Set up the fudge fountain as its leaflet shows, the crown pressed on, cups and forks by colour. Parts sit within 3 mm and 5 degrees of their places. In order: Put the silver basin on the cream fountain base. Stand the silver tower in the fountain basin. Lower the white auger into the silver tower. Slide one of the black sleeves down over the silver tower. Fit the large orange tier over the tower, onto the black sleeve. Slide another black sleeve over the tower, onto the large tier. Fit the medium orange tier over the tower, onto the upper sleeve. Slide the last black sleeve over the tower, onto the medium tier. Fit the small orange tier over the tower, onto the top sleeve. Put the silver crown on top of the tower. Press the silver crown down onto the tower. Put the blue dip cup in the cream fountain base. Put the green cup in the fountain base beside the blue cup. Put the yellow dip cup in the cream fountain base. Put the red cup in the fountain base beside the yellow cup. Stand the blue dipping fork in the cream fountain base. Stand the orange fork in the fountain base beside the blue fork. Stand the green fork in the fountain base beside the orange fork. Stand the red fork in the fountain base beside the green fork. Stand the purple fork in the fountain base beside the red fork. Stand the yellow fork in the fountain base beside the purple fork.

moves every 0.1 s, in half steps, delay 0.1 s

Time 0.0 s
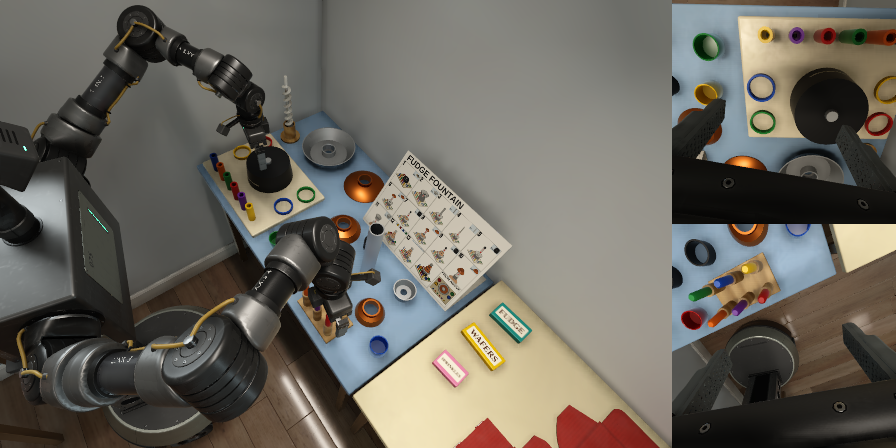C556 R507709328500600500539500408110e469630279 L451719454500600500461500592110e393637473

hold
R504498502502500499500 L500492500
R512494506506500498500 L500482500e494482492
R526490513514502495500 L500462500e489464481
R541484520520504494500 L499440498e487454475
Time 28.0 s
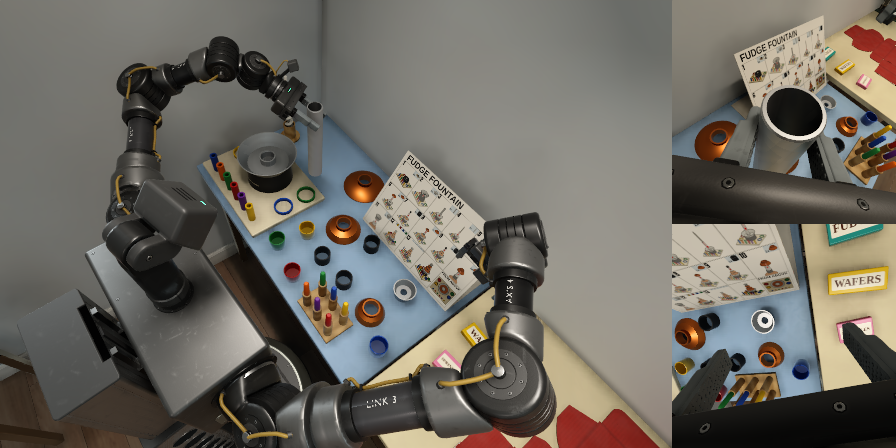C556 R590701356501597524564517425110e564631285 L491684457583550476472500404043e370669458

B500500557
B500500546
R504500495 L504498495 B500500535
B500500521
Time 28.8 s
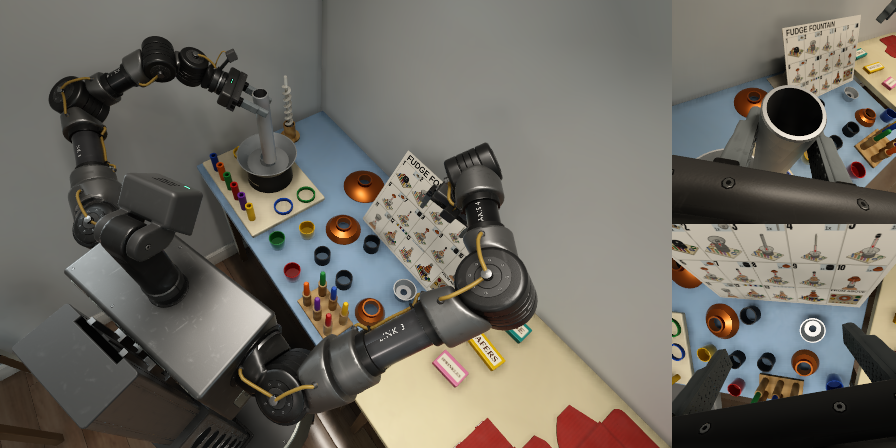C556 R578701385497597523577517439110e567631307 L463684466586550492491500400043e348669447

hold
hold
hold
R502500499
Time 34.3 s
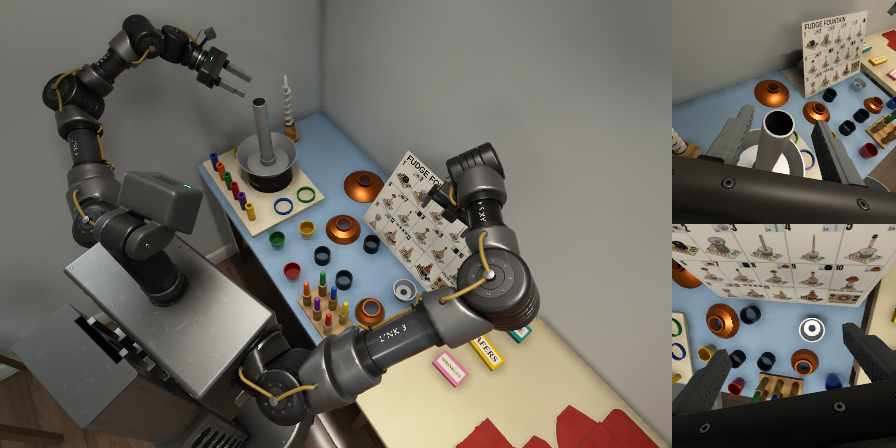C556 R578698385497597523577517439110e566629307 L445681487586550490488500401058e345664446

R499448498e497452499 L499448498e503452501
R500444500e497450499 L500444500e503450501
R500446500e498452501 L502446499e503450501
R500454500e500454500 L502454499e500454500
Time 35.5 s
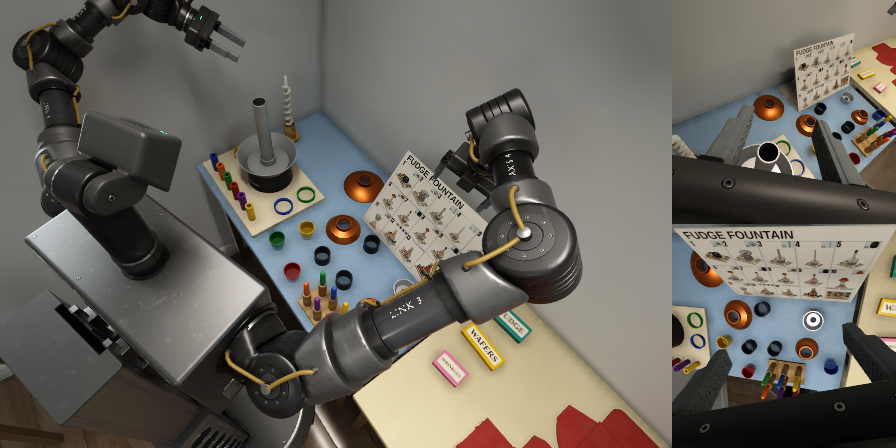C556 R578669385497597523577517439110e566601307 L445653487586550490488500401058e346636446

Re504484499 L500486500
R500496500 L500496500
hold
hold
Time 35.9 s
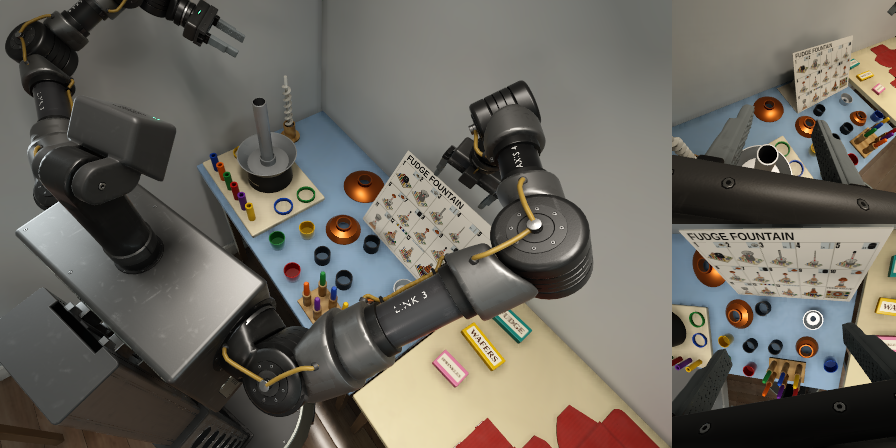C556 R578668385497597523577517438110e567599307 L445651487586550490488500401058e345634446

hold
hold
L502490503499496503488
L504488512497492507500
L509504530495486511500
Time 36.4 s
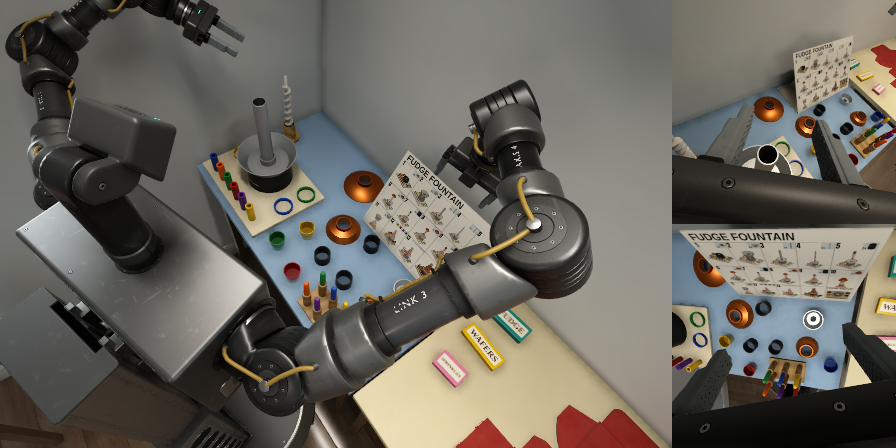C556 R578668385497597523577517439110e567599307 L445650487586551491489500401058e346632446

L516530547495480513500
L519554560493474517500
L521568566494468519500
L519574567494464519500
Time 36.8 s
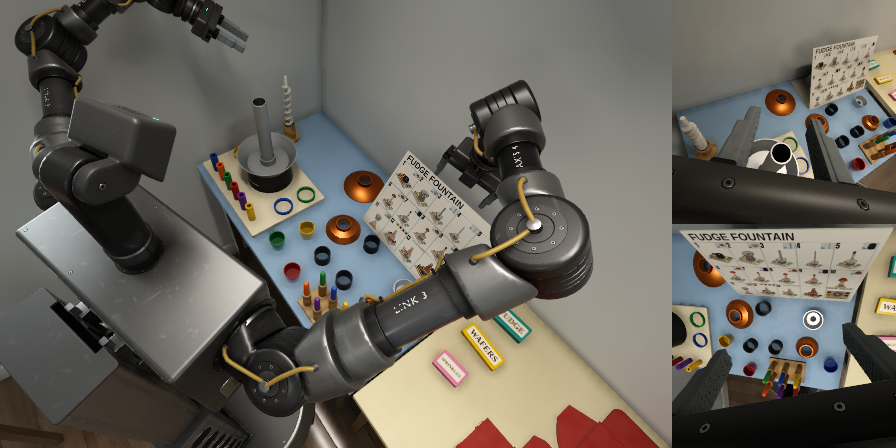C556 R578668385497597523577517439110e567599307 L448657497581559500505495400046e354632449

L518574565495462518500
L519576562497462517500
L519578562497462514500
L519578562500460510500
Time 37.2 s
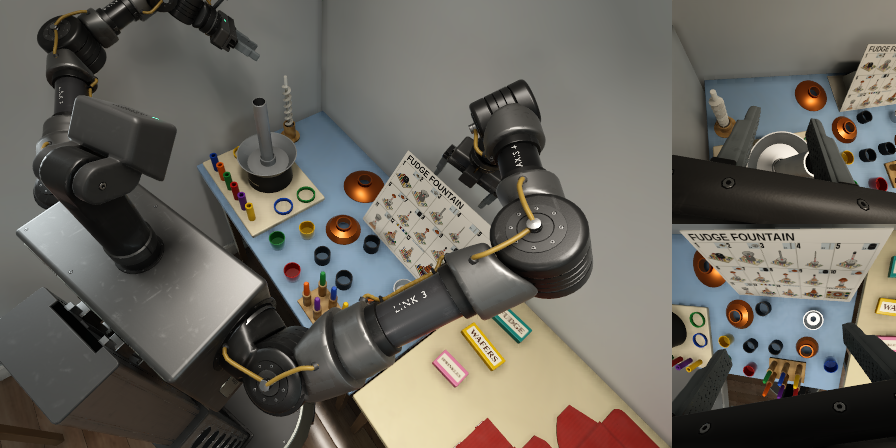C556 R578668385497597523577517439110e567599307 L452672510571569518530493405046e363635452

L519580562501458509500
L520578561503458508500
L520578561502458506500
L522578560503460505500
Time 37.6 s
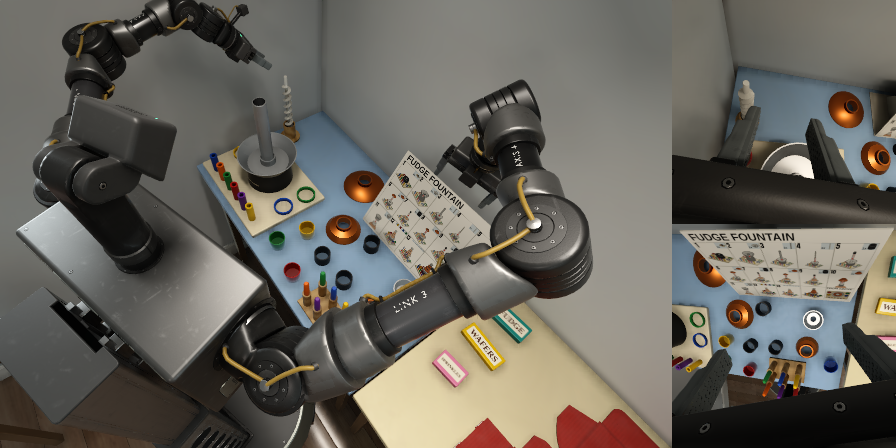C556 R578668385497597523577517439110e567599307 L456688523559573536556496417046e373641455

L521576558507460503500
L520566550507466500500
L517554542506472498500
L513536530504478499500
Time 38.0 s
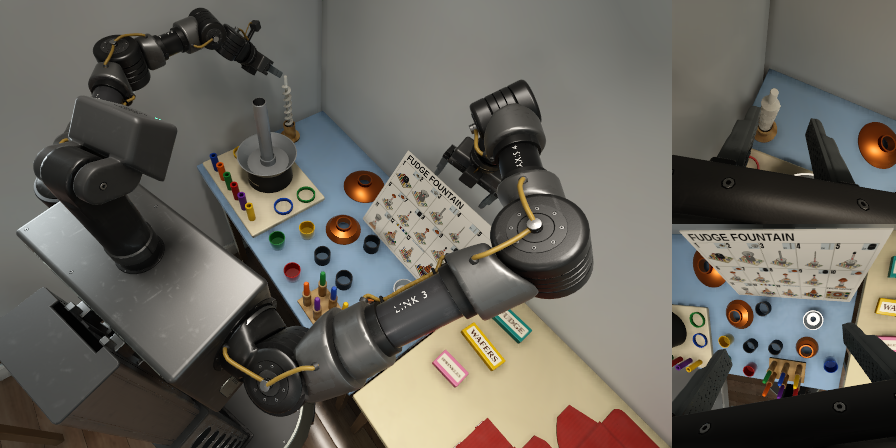C556 R578668385497597523577517438110e567599307 L461703534547572551575499433046e384648456

L508522519504486499500
L505510507
L501504502502498499500
hold
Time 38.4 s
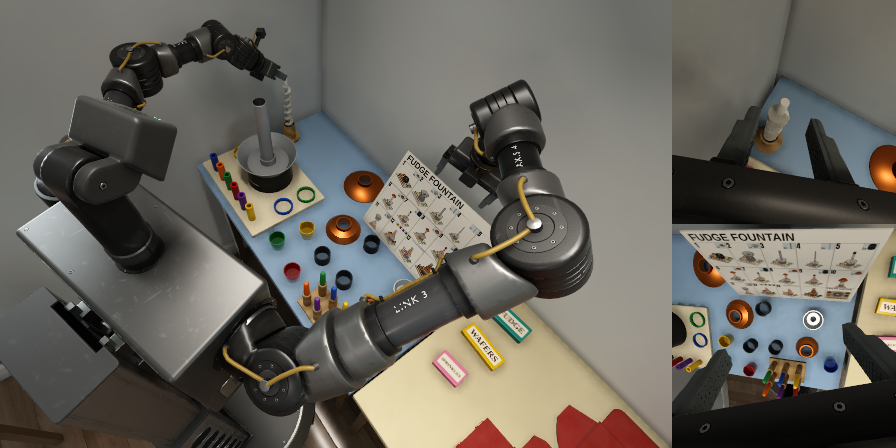C556 R578668385497597523577517439110e567599307 L462707537542571556580500440046e387651456

hold
L503504505
L510512510
L515524519
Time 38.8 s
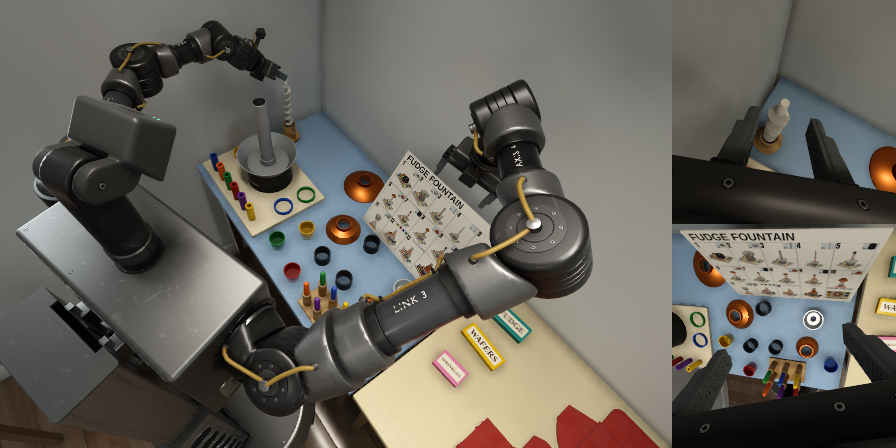C556 R578668385497597523577517439110e567599307 L462708538542571557580500440046e389651456

L520532525
L521532527
L519528524
L511518516
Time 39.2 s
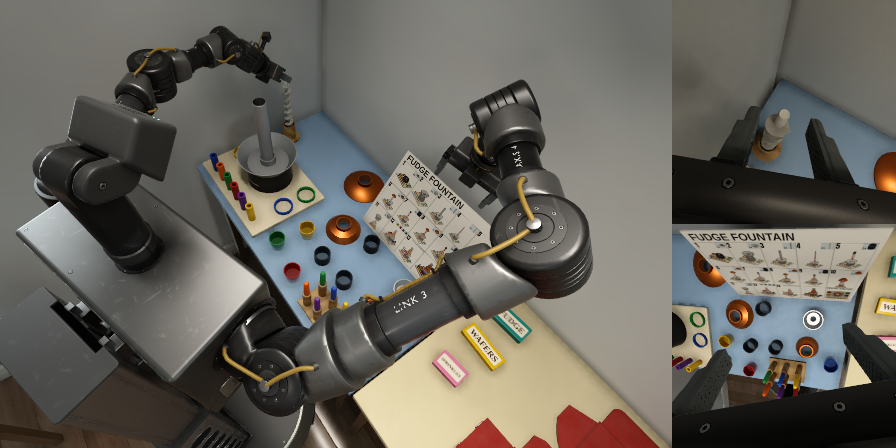C556 R578668385497597523577517438110e567599307 L466714543543571556580500440046e399655455

L506512508
L502504503
hold
hold
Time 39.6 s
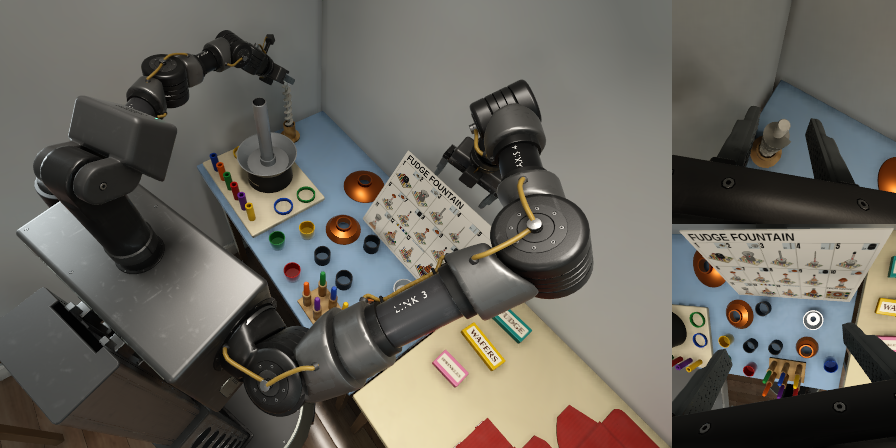C556 R578668385497597523577517439110e567599307 L468716544542571557580500440046e403656454

L500498500500500500460
L500498500500500500460
L500498500500500500460
L500500500500500500460
L500500500500500500472
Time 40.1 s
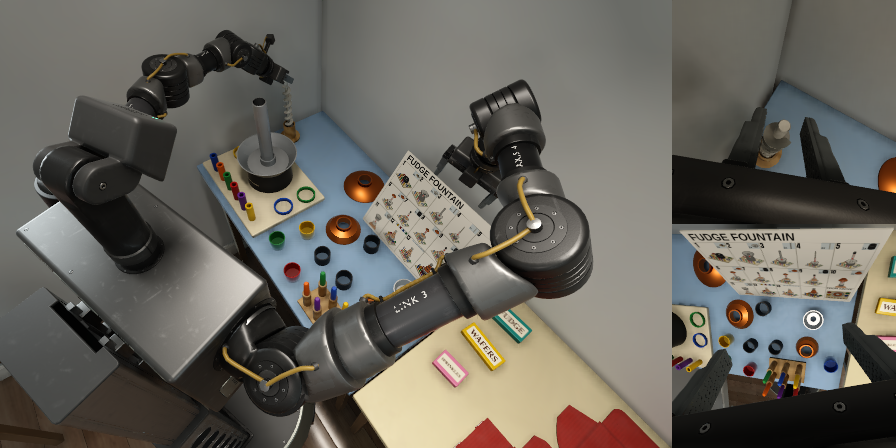C556 R578668385497597523577517439110e567599307 L468716544542571557580500440020e403656454

hold
hold
hold
L500486500
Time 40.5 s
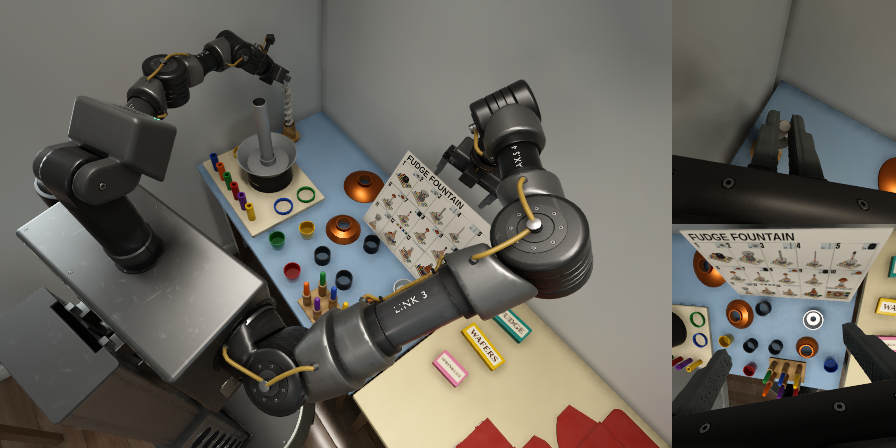C556 R578668385497597523577517439110e567599307 L468716544542571557580500440010e403656454

L500470500
L500446500
L499430498
L499418498
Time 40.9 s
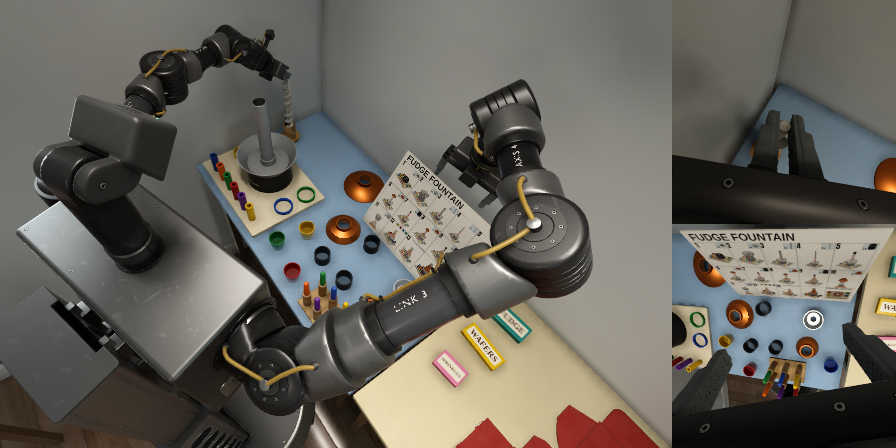C556 R578668385497597523577517439110e567599307 L468709545542571557580500440010e402651455

L501418497
L498416490500502500500
L495408479500504500500
L491400465500506500500
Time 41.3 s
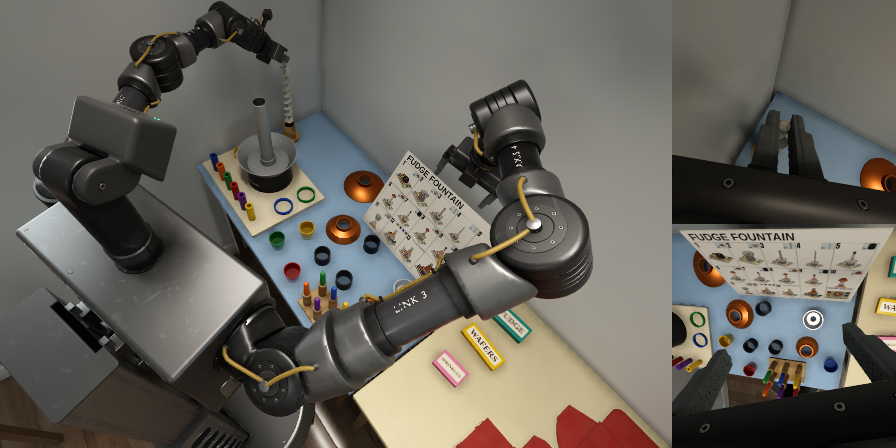C556 R578668385497597523577517439110e567599307 L467692543543571556580500440010e399641455

L487394453500508500500
L485394443500510500500
L484394438500510500500e444438490
L486398437500510500500
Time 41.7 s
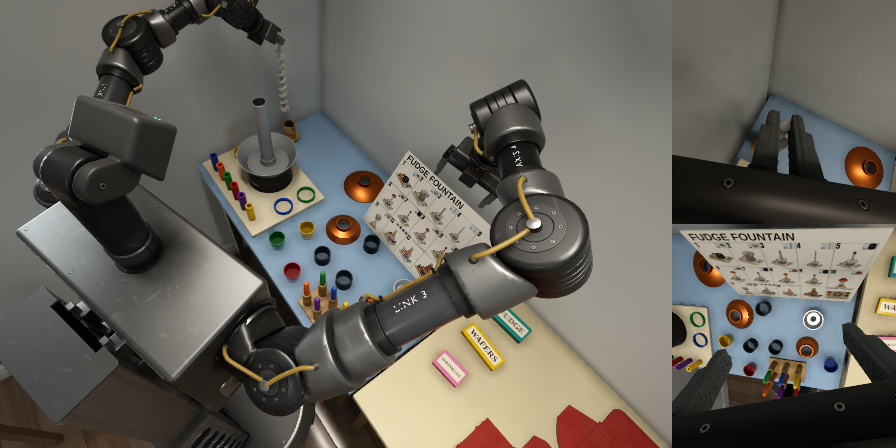C556 R578668385497597523577517439110e567599307 L465671533546571554576500435010e387629454

L486398437500508500500
L484402435497508499500
L485400433499510498500
L483402429500510500500
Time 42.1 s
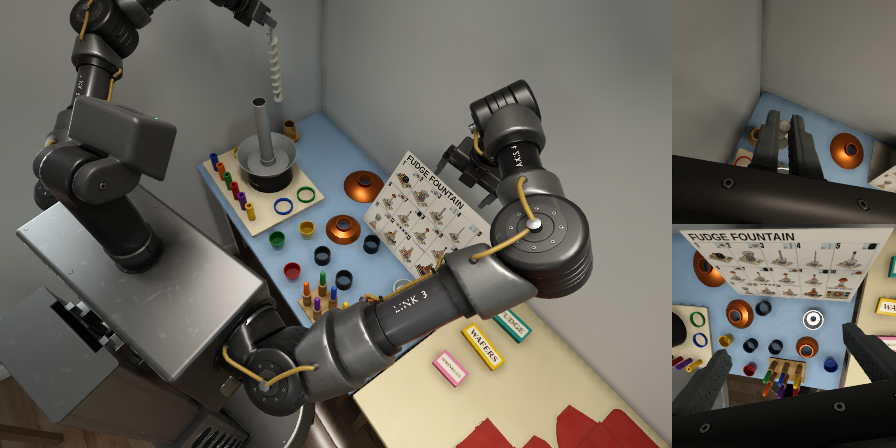C556 R578668385497597523577517439110e567599307 L462651521549571551572500431010e380618451

L482402428500510500500e470442474
L482406425498508501500e468430464
L480408422498508501500e465422456
L481416420500508500500e460426452
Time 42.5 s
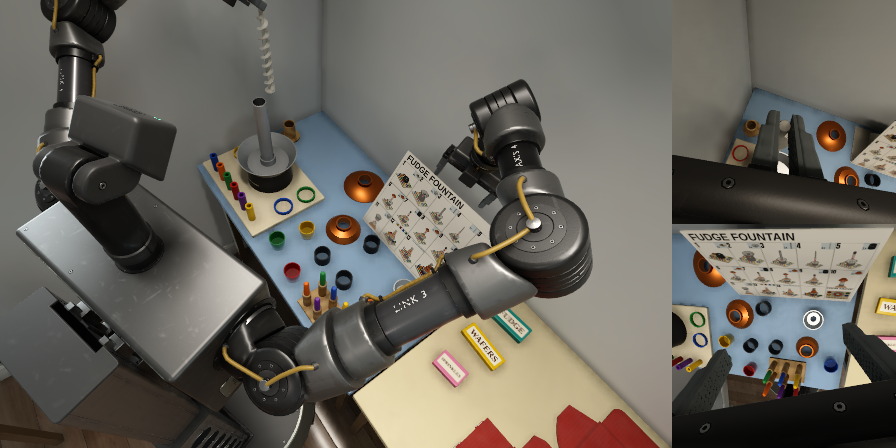C556 R578668385497597523577517439110e567599307 L458631506552571548568500426010e373605444

L480428422500508500500e459434451
L480456429500508500500e457452459
L483488441500506500500e459476472
L489518464500504500500e465496488
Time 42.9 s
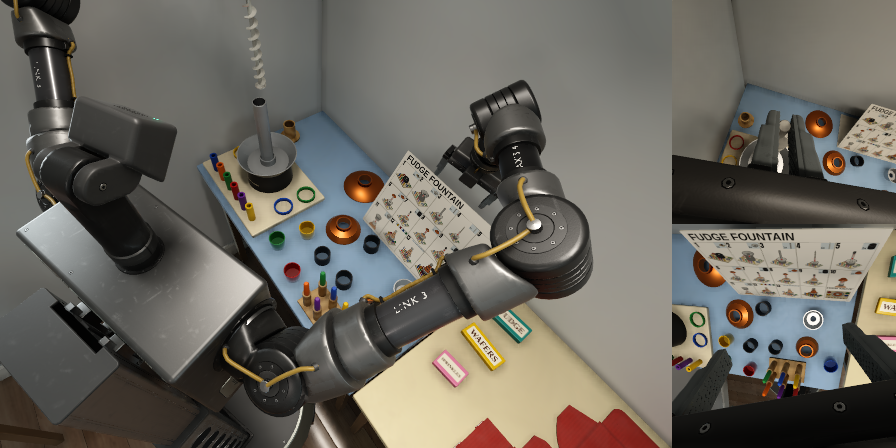C556 R578668384497597523577517439110e567599307 L454619491554570546564500423010e364595436

L496536481498504501500e474510498
L498536494e483514504
L502526499
hold
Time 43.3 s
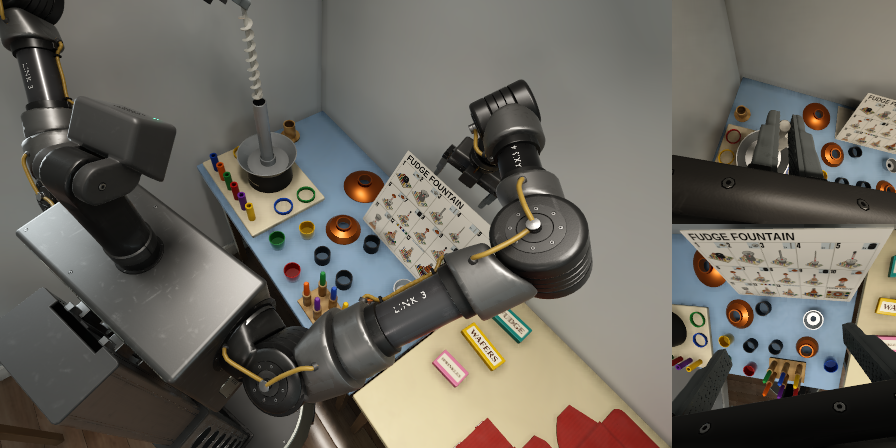C556 R578668385497597523577517439110e567599307 L453625487555571544562500422010e361597436

hold
L499498498
hold
hold
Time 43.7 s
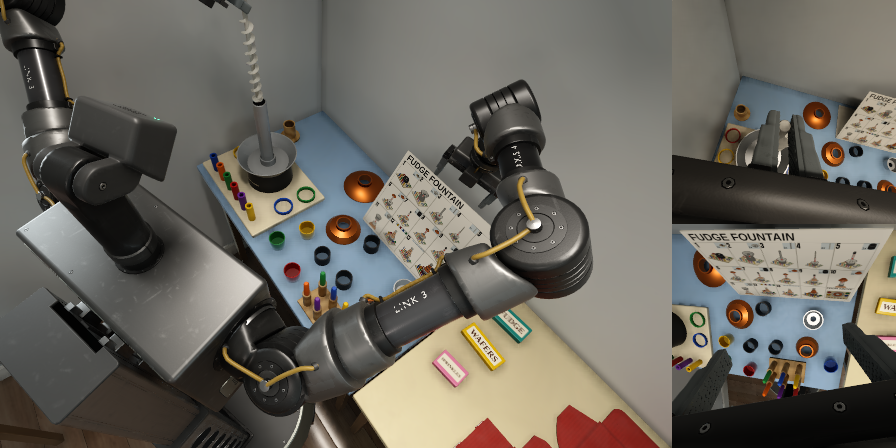C556 R578668384497597523577517439110e567599307 L453626487555571544562500422010e361597437

L502506499
L506512498
L505522497
L502536499
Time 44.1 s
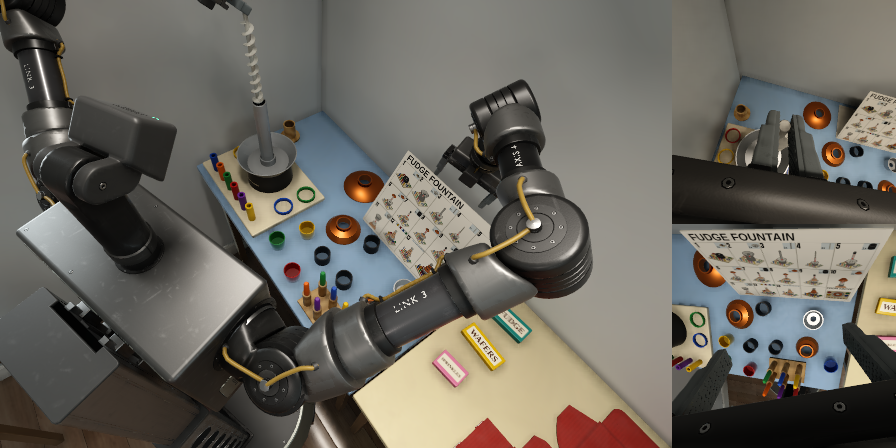C556 R578668385497597523577517439110e567599307 L453628487555571544562500422010e361599437

L500560500
L498580501
L498600501
L498608501e480552521
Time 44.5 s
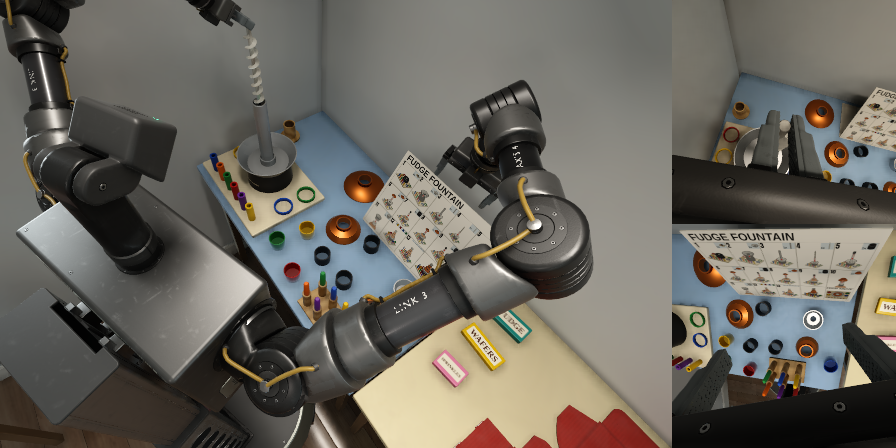C556 R578668385497597523577517439110e567599307 L454641487555571544562500422010e358607441

L499614498499502498500e481552518
L499614498
L499614498
L499612498
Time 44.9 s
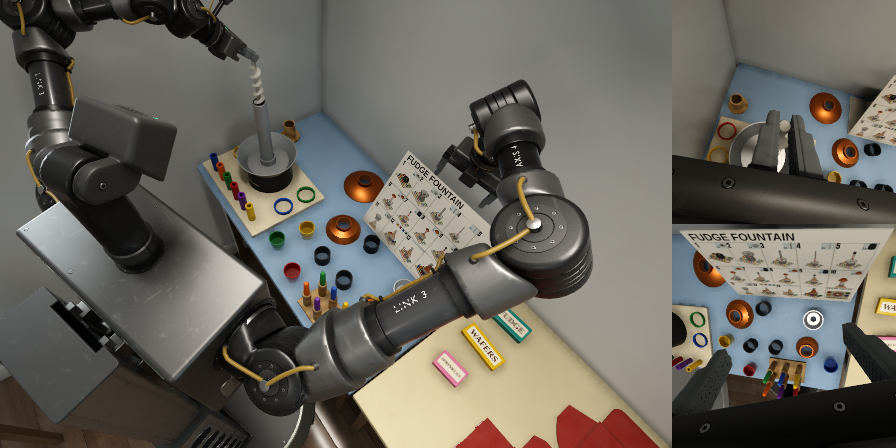C556 R578668385497597523577517439110e567599307 L454664487556571544562500421010e355618445

L500602500
L500592500
L499574498e501530509
L499558498
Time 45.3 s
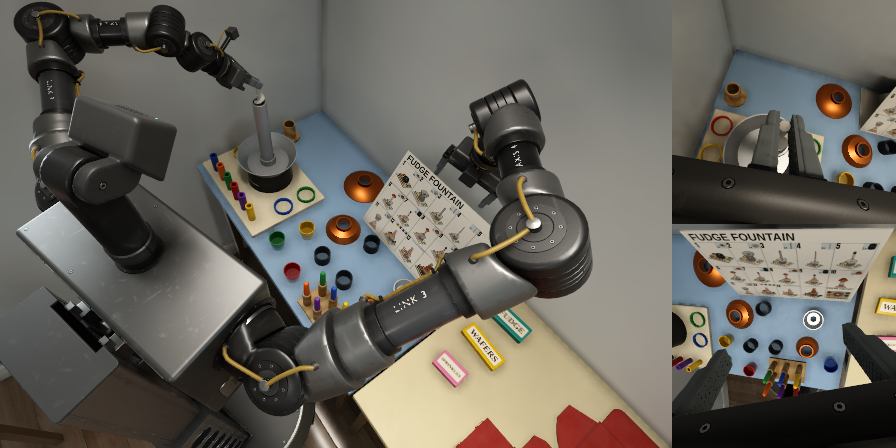C556 R578668385497597523577517439110e567599307 L454684487556571543562500421010e354627448

L499538498
L499524498
hold
L500504500
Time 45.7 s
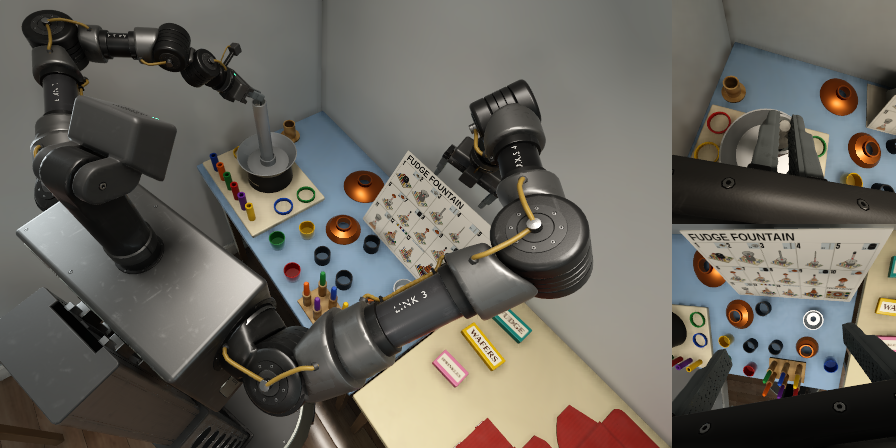C556 R578668385497597523577517439110e567599307 L453692487556571543562499421010e354630449

L500500500
hold
hold
L500500500501500502516
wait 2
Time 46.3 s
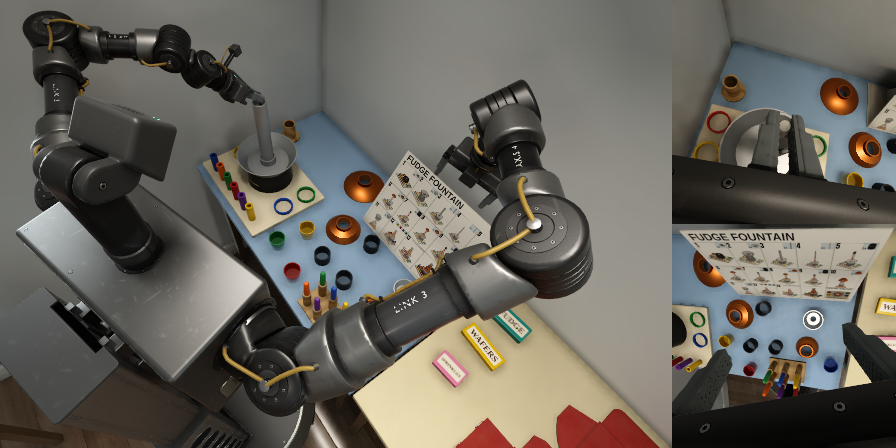C556 R578668385497597523577517439110e567599307 L454692487556571544562500421010e355630449

hold
hold
hold
L498494497
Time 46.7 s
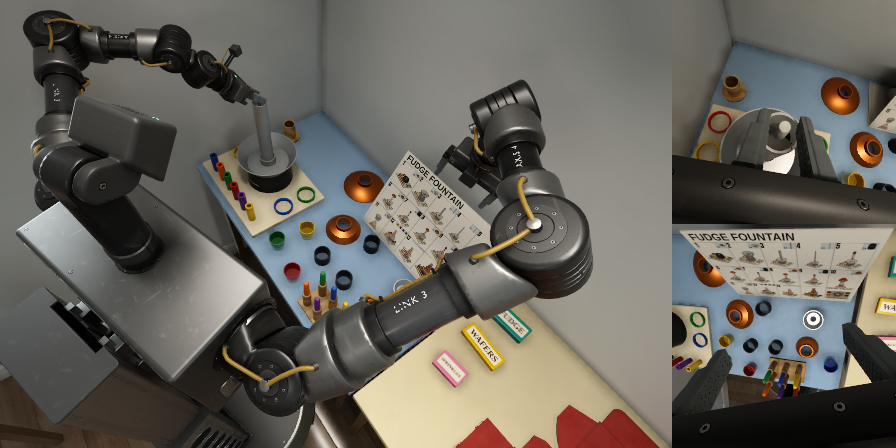C556 R578668385497597523577517439110e567599307 L453692487555571544562500421026e355630449

L489484491
L480470485
L471456476
L478464464498504501540
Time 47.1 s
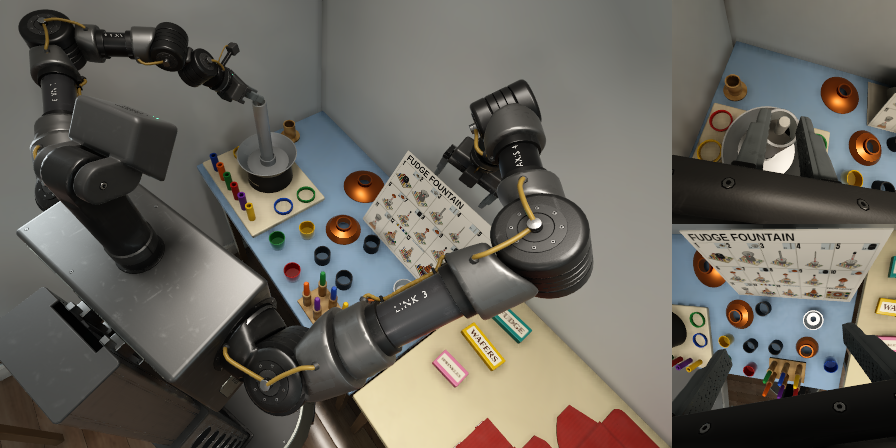C556 R578668385497597523577517439110e567599307 L451688485555571544562500421026e351628447

L492488450497510502540
L514524437497518502540
L533550424495524503533e516508509
L544568416496528505500
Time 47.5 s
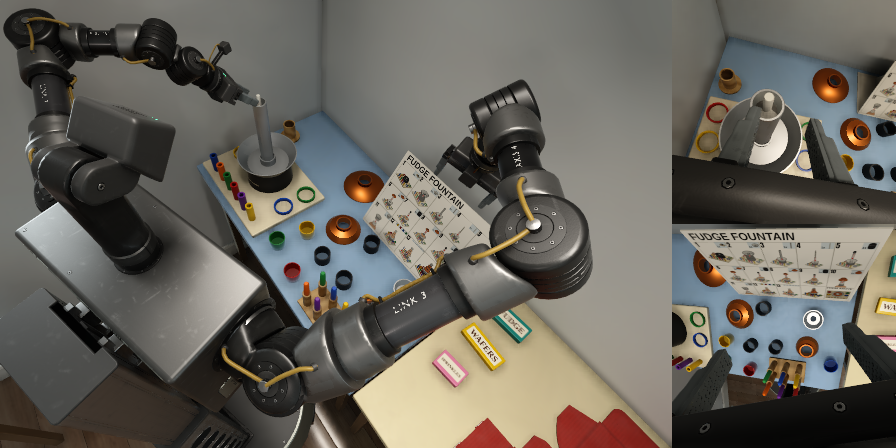C556 R578668384497597523577517439110e567599307 L451688474558572538555500416059e350628446

L547572414497530502500
L549576413497532502500
L548576418496530501500
L549578420497530499500e552540522
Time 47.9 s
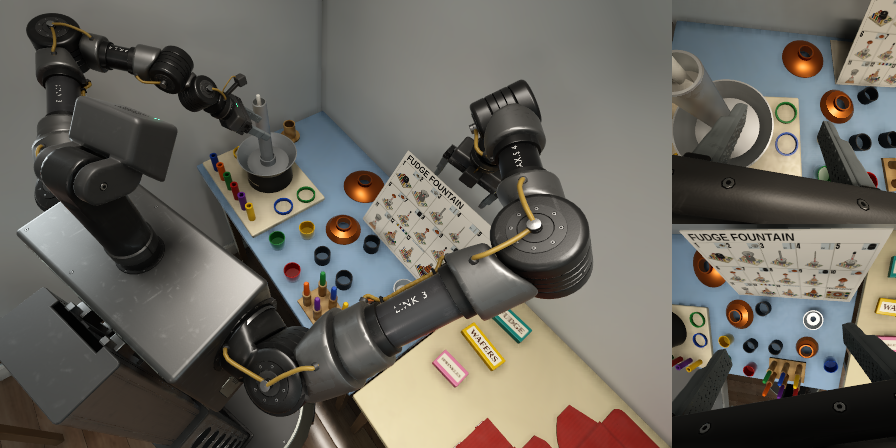C556 R578668384497597523577517439110e567599307 L460702457563574524536499407071e359634451

L550580421498530497500e555546520
L551580423498530497500
L551582423497530495500
L550578424498530494500
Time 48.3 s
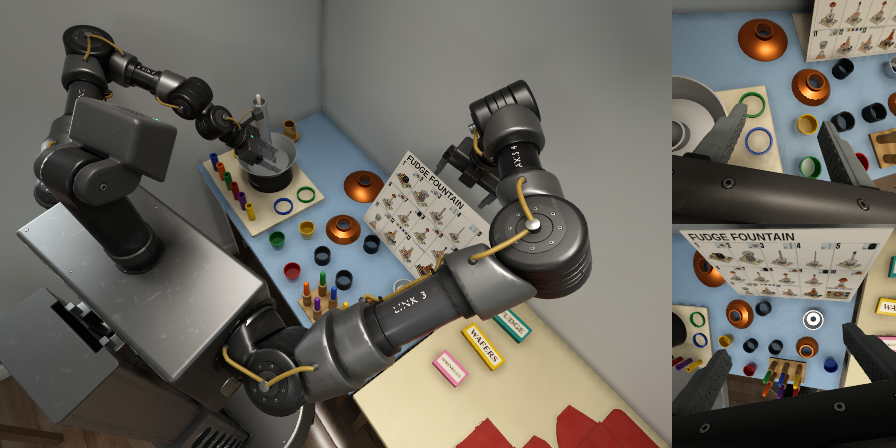C556 R578668385497597523577517439110e566599307 L470719441567574509517497401071e370644455

L549580427500530493500
L550580429499528491500
L552582428499528491500e559578498
L550582429500528490500e559576493
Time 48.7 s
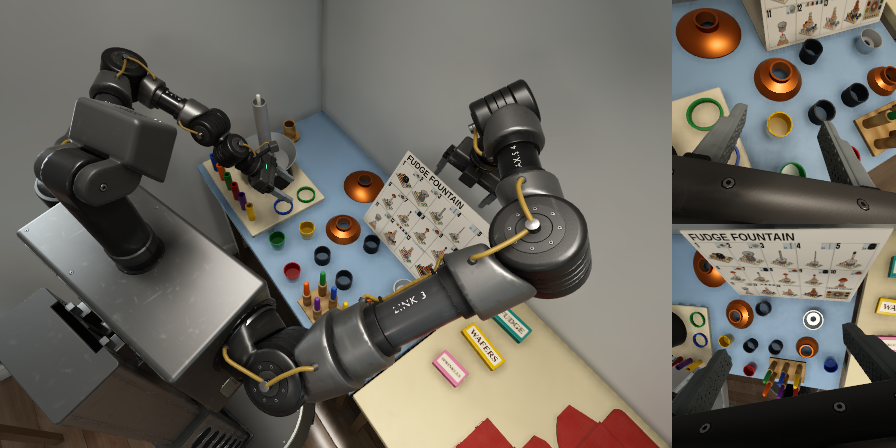C556 R578668385497597523577517439110e567599307 L481735426571571494496496400071e382660456

L552582430501528487500e557580487
L550586431501526487500
L549582434501526487500
L547578441501524487500
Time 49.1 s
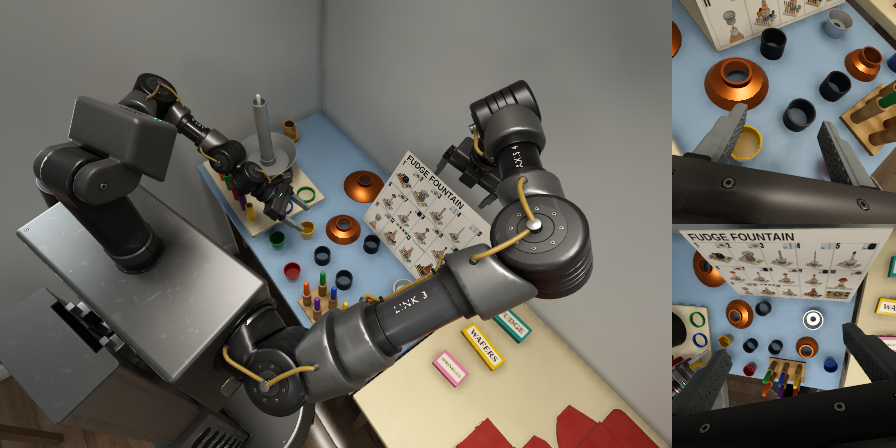C556 R578668385497597523577517438110e567599307 L491752412573565481477497403071e394676452

L541568450501520487500
L529554465500514490500
L520536479500510493500
L510520490
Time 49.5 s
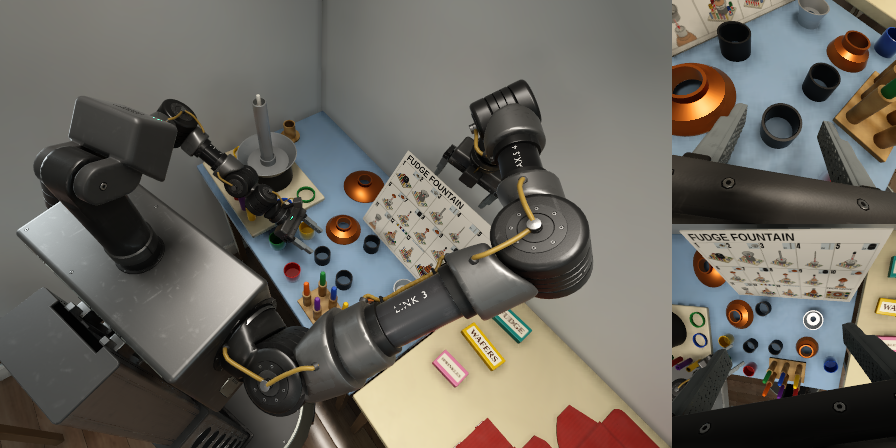C556 R578668385497597523577517439110e567599307 L499765403575559471464499407071e401688447

L503508498501502497500
L500502500
hold
hold
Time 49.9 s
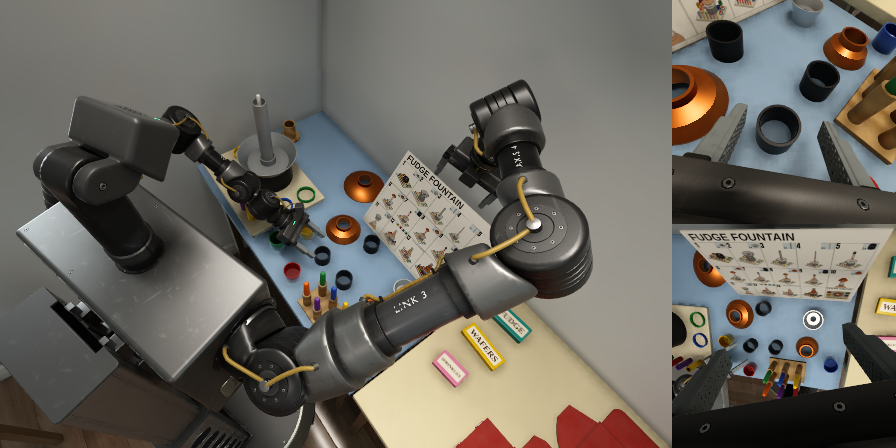C556 R578668385497597523577517439110e567599307 L499766402576558470463500407071e401689446

L506514498501500502500
L512528496
L517544493
L520550494
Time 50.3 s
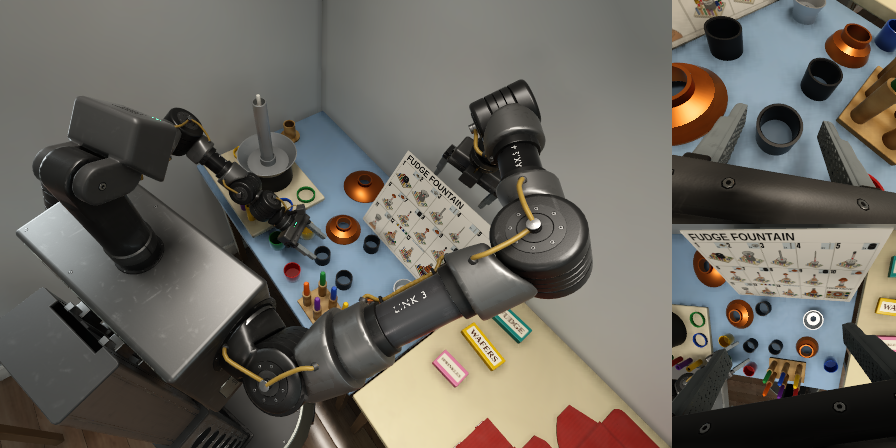C556 R578668385497597523577517439110e567599307 L501770401575559470463500407071e404692444

L517544493
L511526495
L505512497e513504494
L502504499
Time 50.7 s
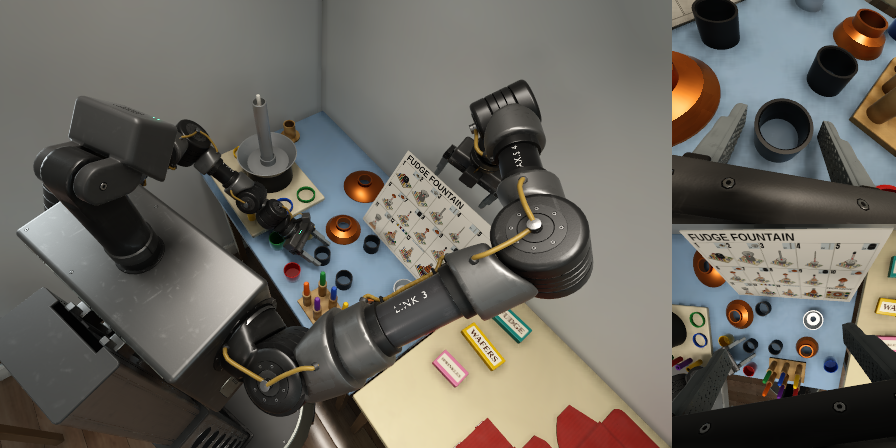C556 R578668385497597523577517439110e567599307 L504778400575559470463500407071e407696441

hold
L498500501498500501475
hold
hold
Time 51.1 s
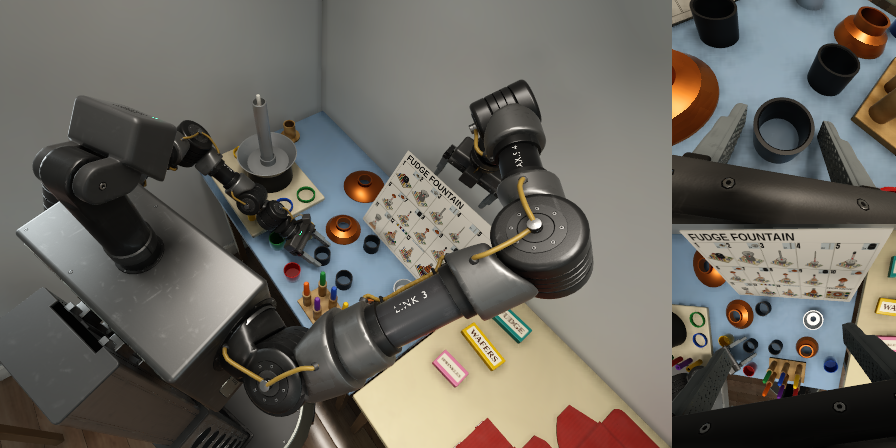C556 R578668385497597523577517439110e567599307 L504778400575559470463500407071e408696441

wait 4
L500500500500500500492
hold
hold
hold
